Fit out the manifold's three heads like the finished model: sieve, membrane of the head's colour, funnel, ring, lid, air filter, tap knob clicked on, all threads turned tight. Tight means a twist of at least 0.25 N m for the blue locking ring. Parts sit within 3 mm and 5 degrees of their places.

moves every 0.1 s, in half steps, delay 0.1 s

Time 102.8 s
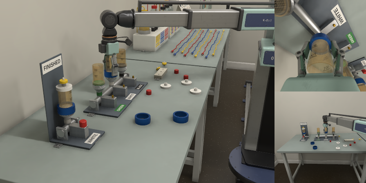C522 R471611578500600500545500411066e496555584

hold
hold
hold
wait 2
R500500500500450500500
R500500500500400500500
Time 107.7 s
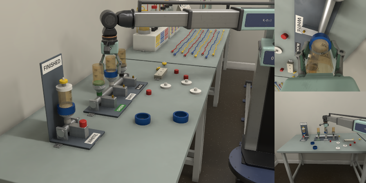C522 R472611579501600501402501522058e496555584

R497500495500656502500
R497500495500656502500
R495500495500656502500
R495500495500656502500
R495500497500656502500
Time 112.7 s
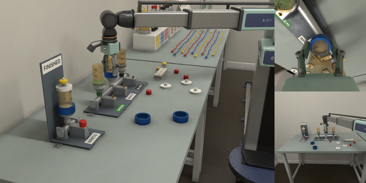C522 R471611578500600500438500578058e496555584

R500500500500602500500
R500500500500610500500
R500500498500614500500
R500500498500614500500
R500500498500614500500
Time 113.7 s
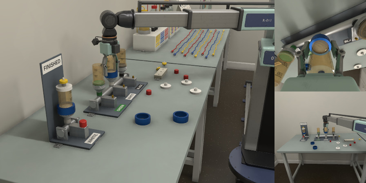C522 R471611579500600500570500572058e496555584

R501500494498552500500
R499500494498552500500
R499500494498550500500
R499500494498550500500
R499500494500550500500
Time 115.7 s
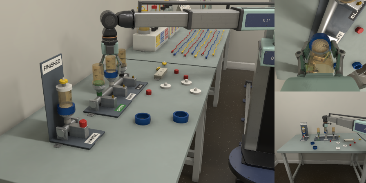C522 R472611578500600500600500509058e496555584

R497500504500502500512
R497500505
hold
hold
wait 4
R498474500
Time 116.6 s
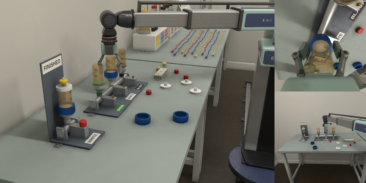C522 R471611579500600500600500508071e495555584

R498444500
R498404500
R502384498500498500500
R511394488500486500500
R524422472500470500508
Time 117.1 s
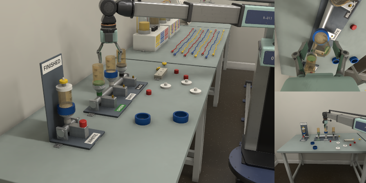C522 R471593579500600500599500510071e495539584

R546472444500440498500
R565514421500414498500
R576542407500388500500
R578554406500374500500
R575556411500366500500
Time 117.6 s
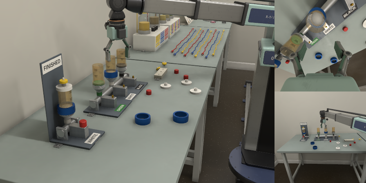C522 R484594563500600501574499567079e508540570

R572554415500364500500
R568552418500364500500
R566550417498364498500
R562550417498364498500
R556550413498364498500
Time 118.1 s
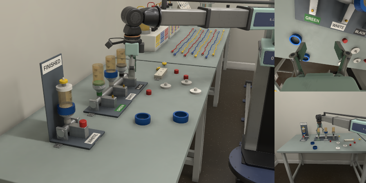C522 R499605545500600501484499599079e521550555

R550554404500364500500
R544556395500364500500
R529562386500368500500
R517570385500378498500
R506570409498404498500
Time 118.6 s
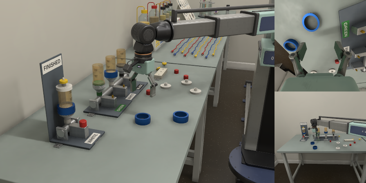C522 R507618523500600501409500543079e529561535

R502564441498434500500
R501544474498464500500
hold
hold
hold
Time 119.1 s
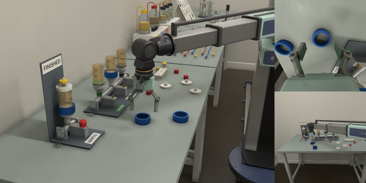C522 R507627516500600500401500513079e528569529

hold
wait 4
R496518499500502500500
R493538496
R493548496
R495542497500502500500
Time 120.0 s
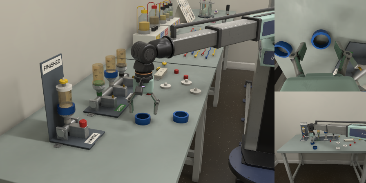C522 R506631515500600500401500515079e527573528

R498526500
hold
R500504500
hold
R500500500500500500475
R500500500
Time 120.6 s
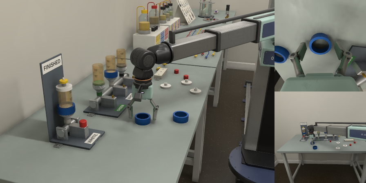C522 R506635515500600500401500515079e527576528

hold
hold
hold
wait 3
R500474500500494500500
R500444500500488500500
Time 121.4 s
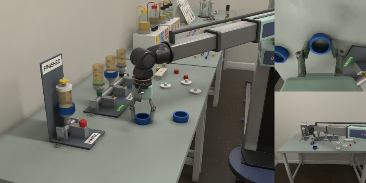C522 R506634515500600500401500515058e527575528

R495406505500470502500
R488384510500452500500
R473374521500434500500
R459374530500422500500
R442384543500412500500
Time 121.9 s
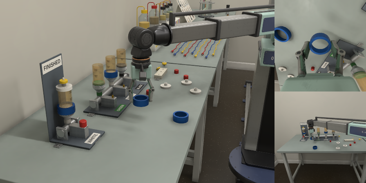C522 R502611518500600500402500479058e524555531

R428396553500406500500
R416408563500402500500
R408420569500400500500
R406424571500398500500
R404428572500400500500
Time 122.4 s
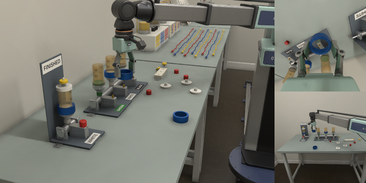C522 R485591531500600499440500420058e507538542

R403432574502406500500
R401440574502412500500
R406460571500426500500
R416484563500440500500
R440518545500458502500
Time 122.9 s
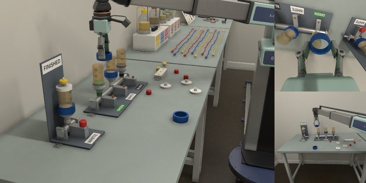C522 R465580546501600500496500400058e488527554

R466540526500472502500
R488538510500484502500
hold
R500506500
hold
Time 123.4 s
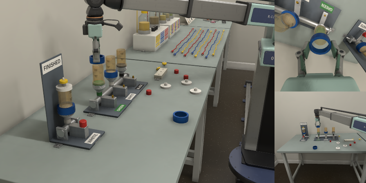C522 R461586549500600500509500400058e484532557

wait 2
R500506500
R500514500500500498500
R500520498
R500522498
R500530500
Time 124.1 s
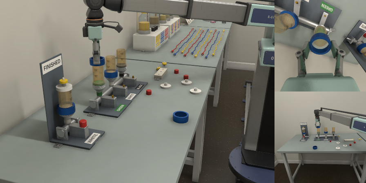C522 R461589549500600500509500400058e484535557

R500538500
R500552500
R500560500
R500566500
R500566500
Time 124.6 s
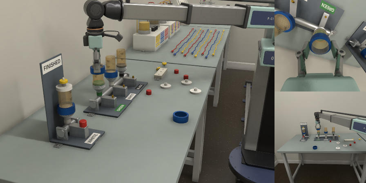C522 R461599549501600500509500400058e484545557

R500556500
R500546500
R500534500
R500524500
R500514500
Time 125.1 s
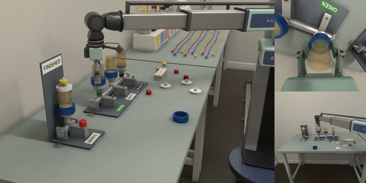C522 R461609549501600500509500400059e484553557

hold
hold
R500504500500550500500
R500504502500600500500
R500504502500638500500
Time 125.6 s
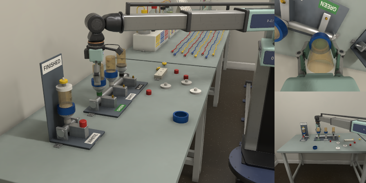C522 R461609549500600500486500401058e484554557

R500504502500650500500
R500504500500654500500
R500504500502656500500
R500504500502656500500
R498504498500656500500
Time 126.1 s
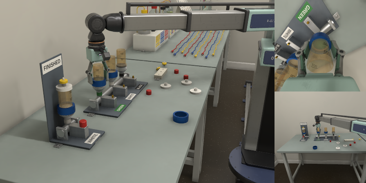C522 R461610550500600500405500468058e485554558

R498504498500656500500
R498504498500654500500
R498504498500654500500
R496504497500654500500
R496504497500656500500
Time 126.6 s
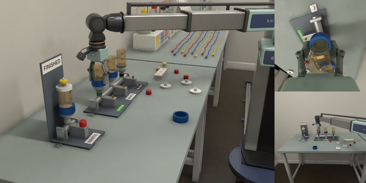C522 R462610550500600500430500571058e485554557

R496504497500656500500
R495504497500656502500
R494504499502656502500
R494504499502656502500
R494504499502656500500
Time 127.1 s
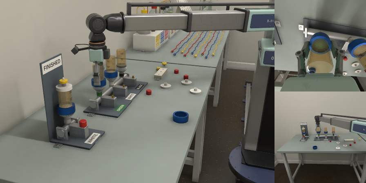C522 R462610549500600500534500594058e485554557

R494504499502654500500
R494504501500654500500
R494504501500654500500
R496504501502656500500
R495504503502656500500
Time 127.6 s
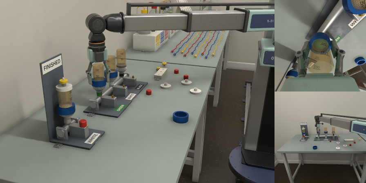C522 R462610549500600500599500511058e485554557

R495504503500656500500
R495504503500656500500
R497504504500648500512
R498504502500606500500
R498502502500558500500
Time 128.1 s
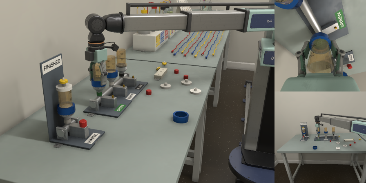C522 R461610549500600500558500419070e484554557

R500500500500522500500
hold
hold
hold
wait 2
R500500500500450500500
